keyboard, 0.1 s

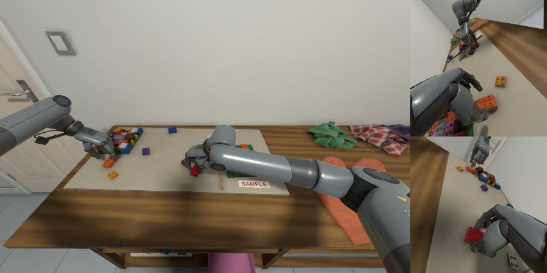R -38 469 392, 0 100 0, -81 0 58, 15, tips 16 25 124, 26 69 125, 6 44 74, -13 40 66. L -426 440 436, 0 100 0, -99 0 -12, 26, tips 16 -17 123, 26 -76 125, 6 -44 75, -13 -40 66. Base. Head 3 38. Camera 505, 0 61 79, 100 0 0

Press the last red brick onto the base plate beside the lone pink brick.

R> r1 x15 thumb 0 4 -1 index -1 -3 -1 middle 0 0 -2 ring 0 0 -1
